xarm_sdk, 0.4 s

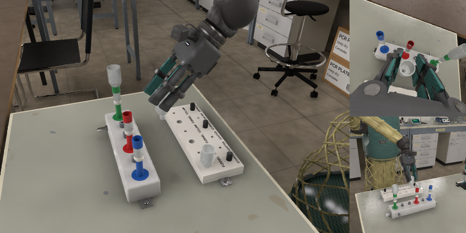R 813 157 173, 66 15 -74, 24 -97 1, 31. Camera 843 707 497, -9 -82 -57, -99 11 1
arm.set_servo_cartesian([812.8, 156.7, 172.7, 179.1, -42.6, 14.2])
arm.set_gripper_position(234)

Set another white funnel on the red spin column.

arm.set_servo_cartesian([876.7, 172.3, 218.3, 179.1, -42.9, 14.2])
arm.set_gripper_position(190)
